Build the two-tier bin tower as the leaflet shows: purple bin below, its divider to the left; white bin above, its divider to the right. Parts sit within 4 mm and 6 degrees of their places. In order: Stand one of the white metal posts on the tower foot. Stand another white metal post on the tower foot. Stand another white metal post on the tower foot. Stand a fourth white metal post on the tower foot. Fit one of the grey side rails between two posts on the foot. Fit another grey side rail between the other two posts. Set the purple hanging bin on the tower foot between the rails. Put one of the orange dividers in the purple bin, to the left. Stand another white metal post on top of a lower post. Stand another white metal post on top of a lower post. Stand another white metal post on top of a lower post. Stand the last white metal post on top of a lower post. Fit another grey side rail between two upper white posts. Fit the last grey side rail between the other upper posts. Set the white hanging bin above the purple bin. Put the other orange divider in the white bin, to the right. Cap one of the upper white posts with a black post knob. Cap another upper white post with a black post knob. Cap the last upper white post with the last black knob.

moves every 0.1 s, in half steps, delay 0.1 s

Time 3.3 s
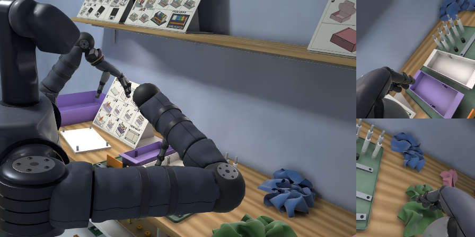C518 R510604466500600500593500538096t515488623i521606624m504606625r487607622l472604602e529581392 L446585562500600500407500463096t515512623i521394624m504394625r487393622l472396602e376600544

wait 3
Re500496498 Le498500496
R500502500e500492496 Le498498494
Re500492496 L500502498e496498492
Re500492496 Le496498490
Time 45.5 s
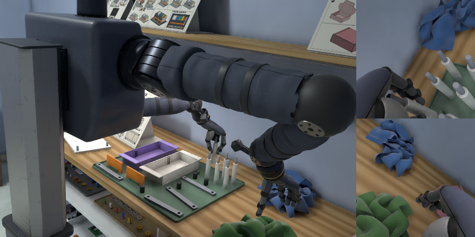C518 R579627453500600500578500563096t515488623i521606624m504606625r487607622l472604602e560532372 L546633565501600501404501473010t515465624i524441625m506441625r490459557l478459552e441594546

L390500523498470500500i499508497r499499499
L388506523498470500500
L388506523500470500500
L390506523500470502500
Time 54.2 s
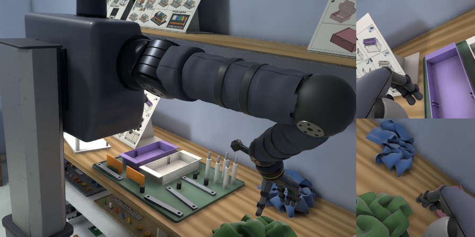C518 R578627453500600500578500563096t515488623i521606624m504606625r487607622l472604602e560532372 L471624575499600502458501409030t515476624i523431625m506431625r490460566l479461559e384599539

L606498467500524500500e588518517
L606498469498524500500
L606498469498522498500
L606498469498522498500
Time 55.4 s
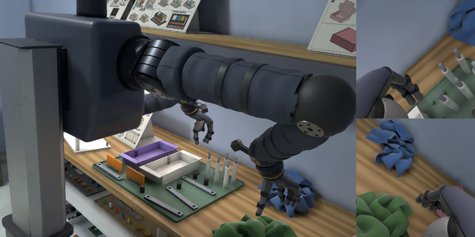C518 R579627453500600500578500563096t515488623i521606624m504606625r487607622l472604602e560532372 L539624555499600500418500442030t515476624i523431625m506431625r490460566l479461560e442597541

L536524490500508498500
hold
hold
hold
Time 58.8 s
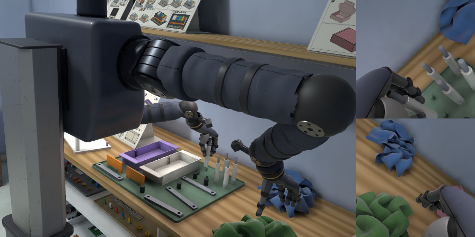C518 R579627453500600500578500563096t515488623i521606624m504606625r487607622l472604602e560532372 L539632556501600501421501439008t515463623i524440625m506441624r490459557l478459552e437600540

L401496553500480500500t501483493m500508496r499499499l500499499
L399504553500480500500
L401508553500480500500e414506515
L403508553502480500500e414500513
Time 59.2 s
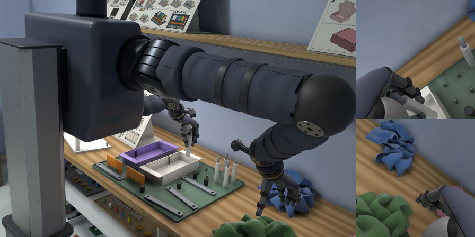C518 R578627453500600500578500563096t515488623i521606624m504606625r487607622l472604602e560532372 L518631568501600501430502428009t515464623i523439625m506441624r490458556l478458551e419602543

L402506551502480500500t501481493i498512496m500509496r500499500e416496507
L402506551500482500500
L402506551500482500500
L402506551502480500500
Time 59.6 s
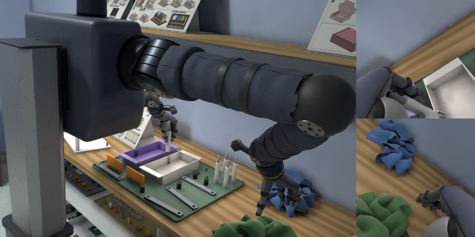C518 R579627453500600500578500563096t515488623i521606624m504606625r487607622l472604602e560532372 L496632579502600502442503419009t514464623i523439625m505441624r490457556l478458551e401601544

L403506553502480500500
L405506553502480500500
L404506551502480500500t501483493
L402506551500480500500e428470501
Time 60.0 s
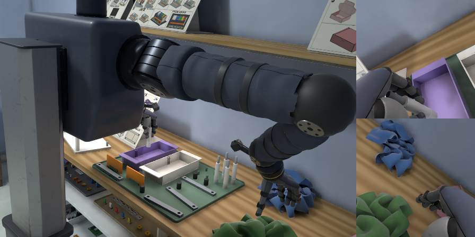C518 R578627453500600500578500563096t515488623i521606624m504606625r487607622l472604602e560532372 L475634590502600504454504411009t514464623i523439625m505441624r490457556l478458551e384597543

L402506551500480500500
L402506551502480500500
L402506551502482500500
L403506553502482500500
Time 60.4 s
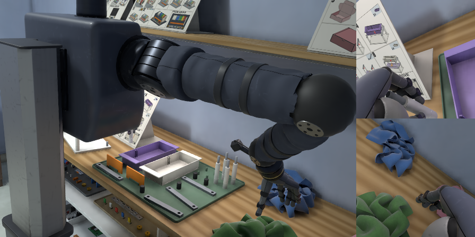C518 R578627453500600500578500563096t515488623i521606624m504606625r487607622l472604602e560532372 L454635601502600504468505405009t514464623i523440625m505441624r490457556l478458551e370590542

L404506551502480502500
L408506549502480502500
L428514537502486500500e470476494
L454522524500490500500
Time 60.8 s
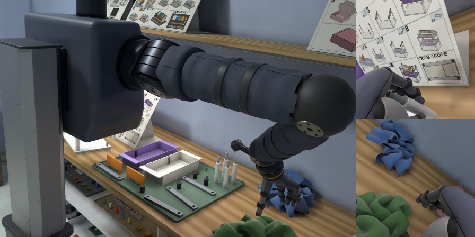C518 R578627453500600500578500563096t515488623i521606624m504606625r487607622l472604602e560532372 L434637612501600506482506402009t514464623i523440625m505441624r490457556l478458551e361583540

L478518510
hold
L500500500
hold
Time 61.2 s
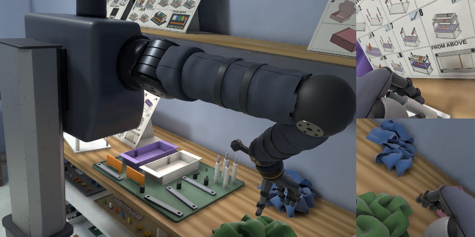C518 R579627453500600500578500563096t515488623i521606624m504606625r487607622l472604602e560532372 L430639615501600506484506401009t514464623i523440625m505441624r490457556l478458551e360583539

hold
L500504500
L502506498502500500500
L502508498
L502508496
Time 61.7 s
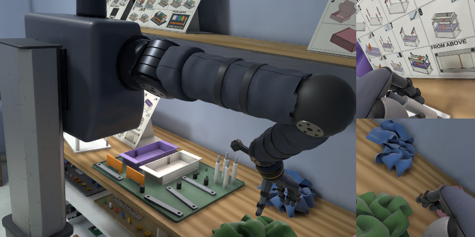C518 R578627453500600500578500563096t515488623i521606624m504606625r487607622l472604602e560532372 L430640614501600507484507401009t514464623i523440625m505441624r490457556l478458551e361584539

L500510498
L500512498
L500512500
L500510500
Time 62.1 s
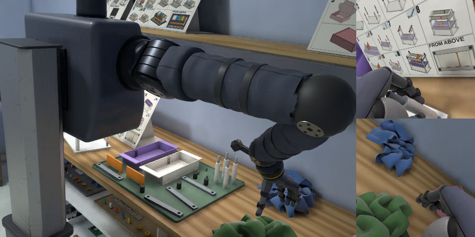C518 R578627453500600500578500563096t515488623i521606624m504606625r487607622l472604602e560532372 L430643614501600506484507401009t514464623i523440625m505441624r490457556l478458551e361585538

L500510500
L500512500
L500512500
L500510500
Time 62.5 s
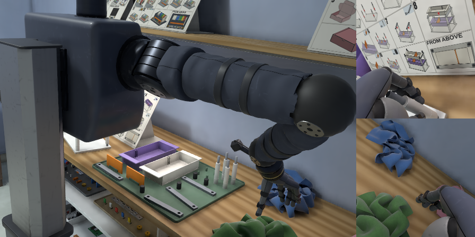C518 R578627453500600500578500563096t515488623i521606624m504606625r487607622l472604602e560532372 L430645614501600506484506401009t514464623i523440625m505441624r490457556l478458551e362586537

L500510500
L500510500
L500510500
L500508500
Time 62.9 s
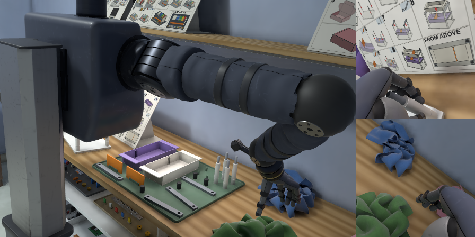C518 R578627453500600500578500563096t515488623i521606624m504606625r487607622l472604602e560532372 L430648614501600506485506401009t514464623i523440625m505441624r490457556l478458551e363587537

hold
hold
Lt501483494m500508496
Lt500492497i499505498m500504498
Lt500501500i500499500m500499500
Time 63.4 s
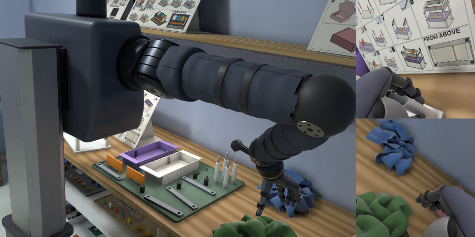C518 R578627453500600500578500563096t515488623i521606624m504606625r487607622l472604602e560532372 L430648614501600507484507401009t514464623i523440625m505441624r490457556l478458551e363588537

Lt500502500i500498500m500498500
Lt500503500i500497500m500497500
Lt500503500i500497500m500496500
Lt500507500i500493500m500493500r500501502l500501502
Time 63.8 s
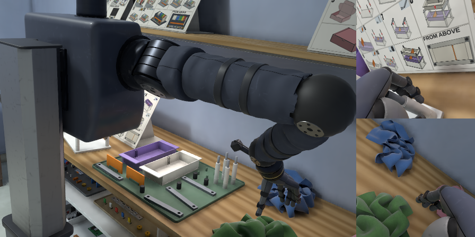C518 R578627453500600500578500563096t515488623i521606624m504606625r487607622l472604602e560532372 L430649614501600507485507401016t514468623i523437625m505437624r490457556l478458551e363588537

Lt501507501i500495501m501494501r500501504l500501503
Li500496500l501502506
Lt501503501m501498501r500501506l501501504
Ll500500502
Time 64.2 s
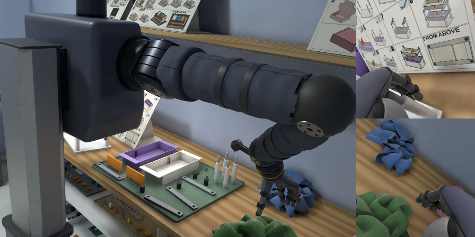C518 R578627453500600500578500563096t515488623i521606624m504606625r487607622l472604602e560532372 L430648614501600507484507401029t515475624i523431625m506432625r490459561l478460556e363588537

Lr500501505l500500502
L500498500r500501503
L500478500r500500502
L500450500r500500501l501500501
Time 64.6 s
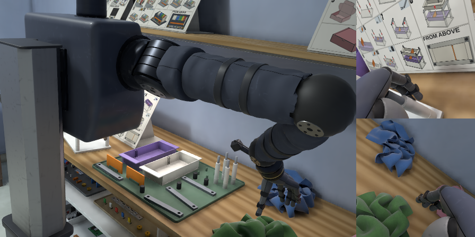C518 R578627453500600500578500563096t515488623i521606624m504606625r487607622l472604602e560532372 L430647614501600506485507401030t515475624i523431625m507431625r490460566l478460558e362587537

L498422500
L500402500e474452524
L514412484500504500500l500501501e480458522
L538442458498512500500
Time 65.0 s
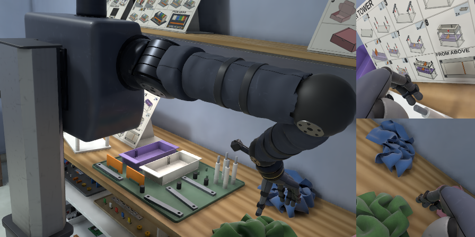C518 R578627453500600500578500563096t515488623i521606624m504606625r487607622l472604602e560532372 L431628613501600507483507402030t515475624i523431625m507431625r490460566l479460559e358579541

L557478433498516500500
L567500423498518500500
L571514417498518500500
L571516417498516500500
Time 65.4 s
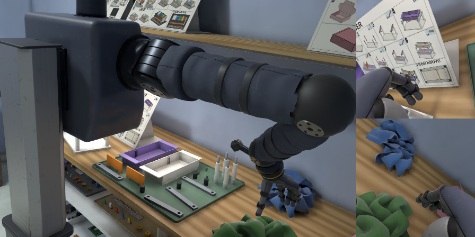C518 R578627453500600500578500563096t515488623i521606624m504606625r487607622l472604602e560532372 L445627597502600506471506405030t515475624i523431625m507431625r490460566l478461559e361583540

L571518417498516500500
L571516417498518500500e540540492
L571516417498518500500e544540492
L571516417498518500500e550542486
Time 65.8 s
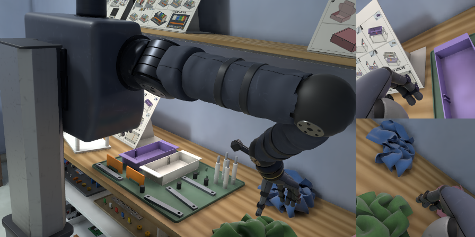C518 R578627453500600500578500562096t515488623i521606624m504606625r487607622l472604602e560532372 L460630579502600504459505409030t515475624i523431625m507431625r490460566l478461559e370593538

L571518417498518500500e556542481
L571518417498516500500
L571516417498516500500
L571516417498518502500
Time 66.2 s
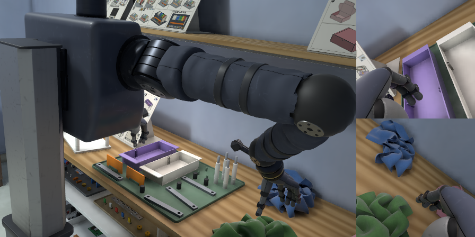C518 R578627453500600500578500563096t515488623i521606624m504606625r487607622l472604602e560532372 L476634560502600503448504415030t515475624i523431625m507431625r490460566l478461559e382602533

L571516417498518502500
L573516417498518500500e564528475
L571518417498516500500e564524475
L571518417498516500500
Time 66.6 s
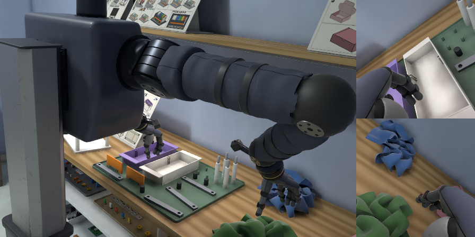C518 R579627453500600500578500563096t515488623i521606624m504606625r487607622l472604602e560532372 L492638542501600502437502422030t515475624i523431625m507431625r490460566l478461559e397609527

L571516417498518500500
L571514417498518500500
L571516417498516500500
L571518417498516500500e566508471
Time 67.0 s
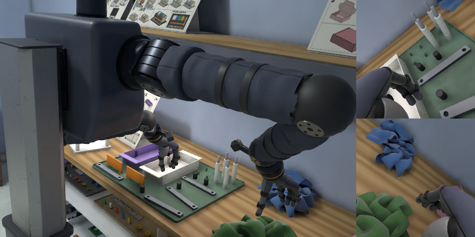C518 R578627453500600500578500563096t515488623i521606624m504606625r487607622l472604602e560532372 L507641524500600500428501431030t515475624i523431625m507431625r490460566l478461559e411613519

L561522429500516500500
L543532448500512500500
L524528470498508500500
L508514488
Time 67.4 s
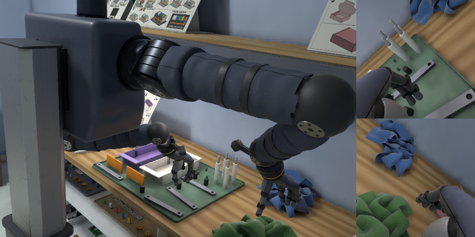C518 R579627453500600500578500563096t515488623i521606624m504606625r487607622l472604602e560532372 L517647512500600500422500438030t515475624i523431625m507431625r490460566l478461559e420613515

hold
hold
L500504500t500501500m500499500
L500518500i500499501
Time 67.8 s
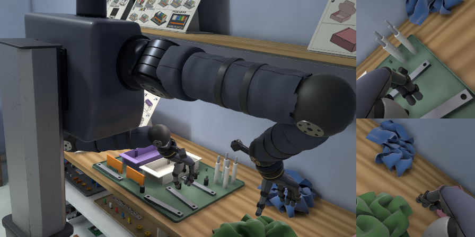C518 R578627453500600500578500563096t515488623i521606624m504606625r487607622l472604602e560532372 L518648512500600500421500438030t515475624i523431625m507431625r490460566l478461559e420613515

L498534502
L498544502t500501500i500499500
L498546502
L498538502
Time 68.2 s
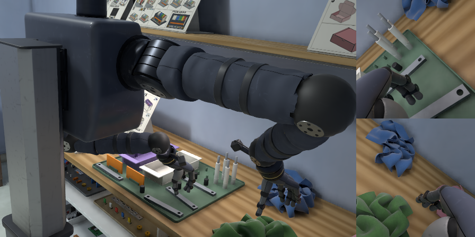C518 R578627453500600500578500563096t515488623i521606624m504606625r487607622l472604602e560532372 L518656512500600500421500438032t515476624i523430625m507430625r490460566l478461559e419614514

L500528500
L500516500
hold
hold
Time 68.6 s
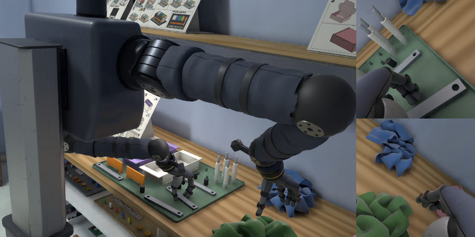C518 R578627453500600500578500563096t515488623i521606624m504606625r487607622l472604602e560532372 L518660512500600500421500438032t514477624i523430625m507430625r490460566l478461559e418614513

Lt501495500i500508500m500505500
Li500510500
Lt501494500i500505500m500505500
Lt501493500i500504500m500505500
Lm500505500
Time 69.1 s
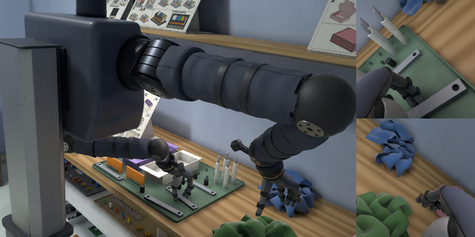C518 R578627453500600500578500563096t515488623i521606624m504606625r487607622l472604602e560532372 L517660512500600499421500438024t515475625i524437625m507435625r490460566l478461559e418614513

Lt500492499
L500488502t501492498i500502499m500502499
L500458502t501485496i499505498m500505498r500500498l501500499e504498510
L494428508502494500500i499507498r500500497l501500497e506498512
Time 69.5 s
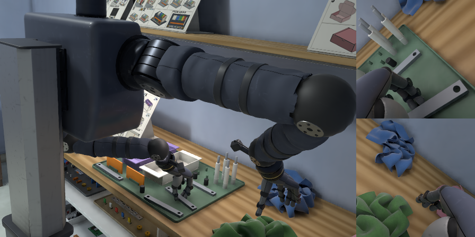C518 R578627453500600500578500563096t515488623i521606624m504606625r487607622l472604602e560532372 L517658512500600499421499438017t515471625i524439625m507439625r490460566l478461559e419614514

L482410520502486500500t501486496i499508498m499508497
L462420540500480500500t501485496i499509498r500500497l501500497
L441448563500478500500r500500497l501499498
L427472579500478502500t502486496i499507497l501499498
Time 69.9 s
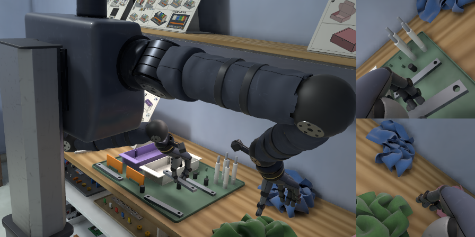C518 R579627453500600500578500563096t515488623i521606624m504606625r487607622l472604602e560532372 L512641518501600500429500430015t514470624i524440625m506440625r490460562l479461556e415613516

L423482583500478502500t502487497i499506498m500506498r500500497l500500498e438492531
L425486583500478500500t502489497i499505498m500504498l500500498e436488531
L425486581500476500500m500505498r500499497l500500498e436486527
L425486581500478500500t501491498l500499498e438484525
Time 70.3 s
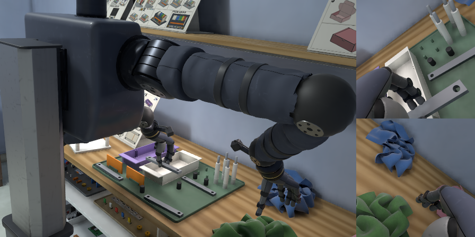C518 R578627453500600500578500563096t515488623i521606624m504606625r487607622l472604602e560532372 L495637536501600500441500419016t515470625i524440625m506440625r490460559l479460553e401611522

L425486581500478502500m500505498r500499498e438480525
L425486583500478502500r500499498l500499499e442478525
L423488583502478500500i499505499m499504498l500499499e442476523
L423488581502478500500i499504499r499499499e442474521
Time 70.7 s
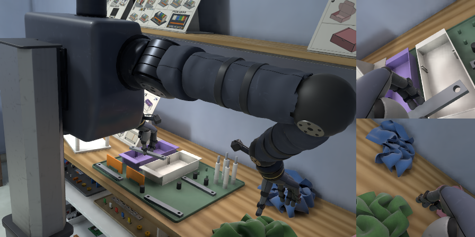C518 R578627453500600500578500563096t515488623i521606624m504606625r487607622l472604602e560532372 L479634554500600500456500410016t515471625i524440625m507440625r490459557l478459551e388606528

L425486581500478500500e446470519
L425486581500476500500t501491498r500499500e450468518
L425488581500476502500r500499500
L425488581500478502500m500503499l500500501
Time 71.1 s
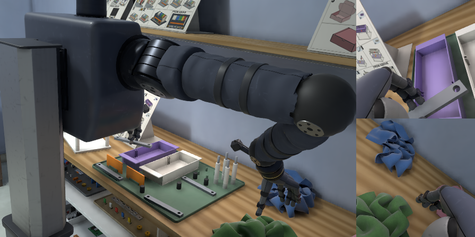C518 R578627453500600500578500563096t515488623i521606624m504606625r487607622l472604602e560532372 L462631572501600500472500404016t515471625i523440625m506440625r490458556l478459551e376600532

L425486581500478500500
L425486581502478500500
L425486583502478500500
L423486581500478502500e470468516
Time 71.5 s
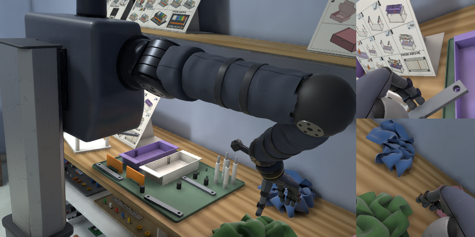C518 R578627453500600500578500563096t515488623i521606624m504606625r487607622l472604602e560532372 L446628590500600500488500401016t515471625i523440625m506440625r490457557l478459552e368593534

L425486581500478502500e474468518
L425486581500478500500
L425486581502478500500t500492498
L423486581502478500500
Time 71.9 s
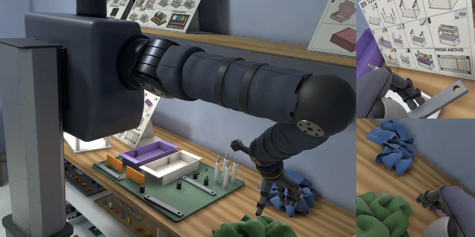C518 R578627453500600500578500563096t515488623i521606624m504606625r487607622l472604602e560532372 L429625607501600499505499400016t515471625i523440625m506440625r490457557l478459552e363587537

L425486581500478500500
L425486581500478502500
L425486583502478502500
L425486581502476500500e504478532
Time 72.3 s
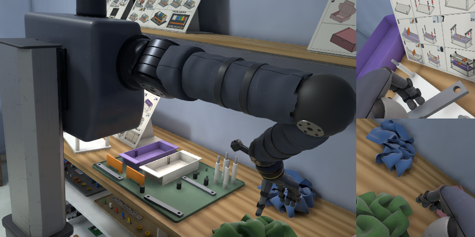C518 R578627453500600500578500563096t515488623i521606624m504606625r487607622l472604602e560532372 L412623625500600499521500402016t514471625i523440625m506440625r490457557l478459552e363584542

L425484581502476500500
L425484581500478502500
L425486581500478502500
L427492581502478500500
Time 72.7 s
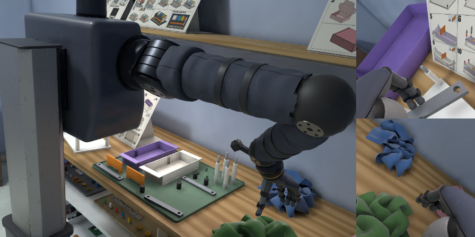C518 R578627453500600500578500563096t515488623i521606624m504606625r487607622l472604602e560532372 L396619643500600499538499407016t514471625i523440625m506440625r490457557l478459552e367579551

L429502579502478500500
L443520561502482502500
L468542534502486502500
L488542514502492502500
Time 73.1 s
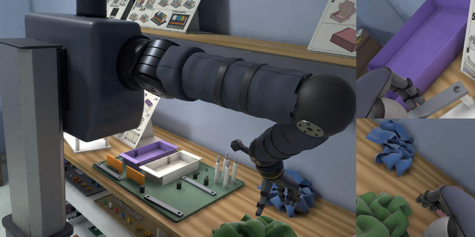C518 R578627453500600500578500563096t515488623i521606624m504606625r487607622l472604602e560532372 L382622658500600499551499414016t514471625i523440625m506439625r490457557l478459552e375577558

L500522504
L502504500
hold
hold
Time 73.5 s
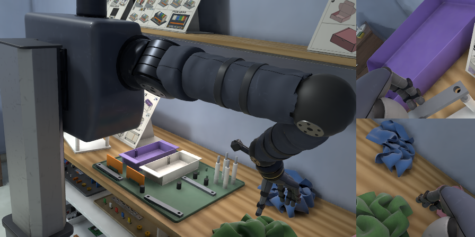C518 R578627453500600500578500563096t515488623i521606624m504606625r487607622l472604602e560532372 L381626659500600500553500415016t514471625i523440625m506440625r490457557l478459552e376577558

L500502500502498500500
L500504500502498498500
L502506500504498498500
L502504498504496498500
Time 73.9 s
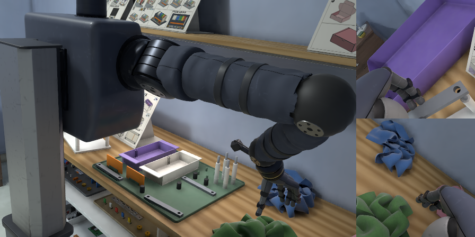C518 R578627453500600500578500563096t515488623i521606624m504606625r487607622l472604602e560532372 L381627659501600501554501416016t514471625i523440625m506440625r490457557l478459552e376578558

L500502498
L500500500500500500500
hold
hold
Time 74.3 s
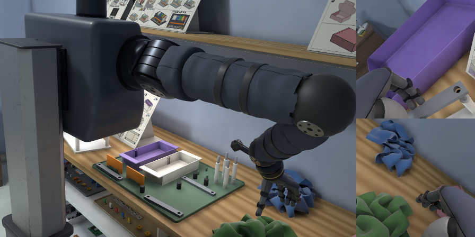C518 R578627453500600500578500563096t515488623i521606624m504606625r487607622l472604602e560532372 L382627659501600503555502417016t514471625i523440625m506440625r490457557l478459552e376578558

hold
L500500500
L500502500
hold
L500502500
L498504500
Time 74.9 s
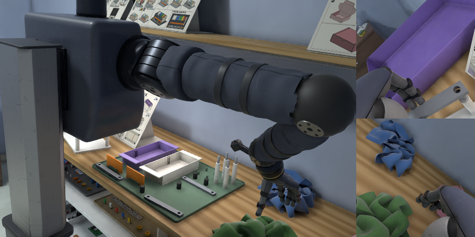C518 R578627453500600500578500563096t515488623i521606624m504606625r487607622l472604602e560532372 L382628659501600503555502417016t514471625i523440625m506440625r490457557l478459552e376579558

L498508500
hold
hold
hold
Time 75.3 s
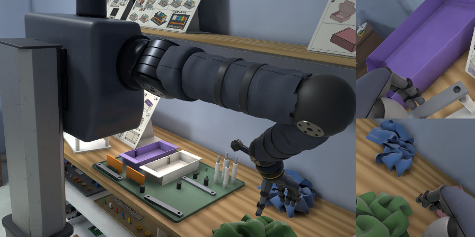C518 R578627453500600500578500563096t515488623i521606624m504606625r487607622l472604602e560532372 L382629659501600503555502417016t514471625i523440625m506440625r490457557l478459552e376579558

L500500500
L500504500
L500508500
L500510500
L500510500
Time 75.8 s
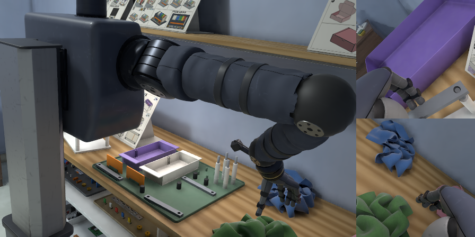C518 R578627453500600500578500563096t515488623i521606624m504606625r487607622l472604602e560532372 L381630659501600503555502417016t514471625i523440625m506440625r490457557l478459552e377579558

L500510500i499505498
L500510498
L500512498
L500512500
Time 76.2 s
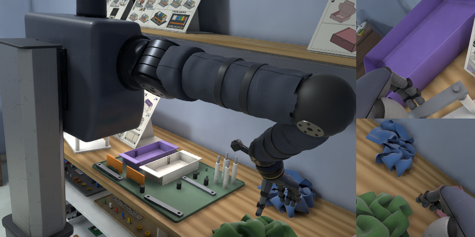C518 R578627453500600500578500563096t515488623i521606624m504606625r487607622l472604602e560532372 L381633659501600503555502417016t514471625i523440625m506440625r490457557l478459552e377580557

L502510500t501490497i499506498m500504498
L502510500l501500499
L500512500
L500512500t501488497i499507498m500505498
